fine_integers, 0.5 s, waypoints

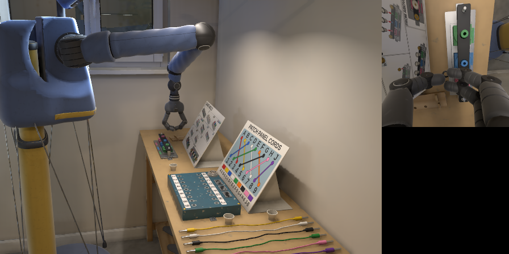R 633 -73 974, 1 0 -100, -93 37 -1, 0, tips 0 -12 158, 15 12 160, -15 8 159. Base. Camera -225 -1920 1566, 45 85 -27, 89 -46 2
63281,-7253,97426,-17586,25997,-88,0,0,-1184,15844,1517,1175,16042,-1517,793,15907,0,0,0

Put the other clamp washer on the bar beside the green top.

56675,-16461,95143,-17764,25995,-112,39,0,-1086,15746,1517,864,15895,-1517,780,15913,-1,-2,-2
